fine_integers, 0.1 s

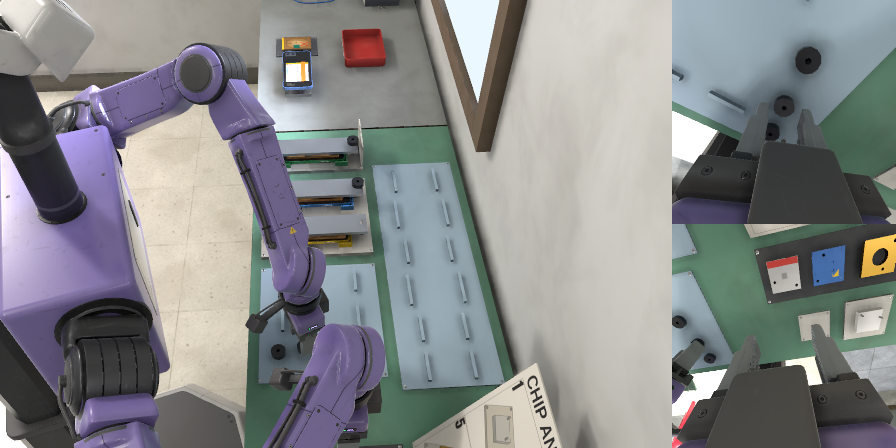R 353 -347 981, 0 0 -100, -28 -96 0, 63. L 357 -116 868, 0 1 -100, 11 -99 -1, 37. Base. Camera 213 -705 1879, 22 62 -76, 94 -34 0
35285,-34739,98103,-31094,4429,69,6337,35659,-11594,86763,-31288,-1726,43,3740,0,0,0

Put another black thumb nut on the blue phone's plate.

35281,-34663,98127,-31092,4427,69,6337,35683,-11611,85981,-31361,-1669,46,3740,-9,0,1
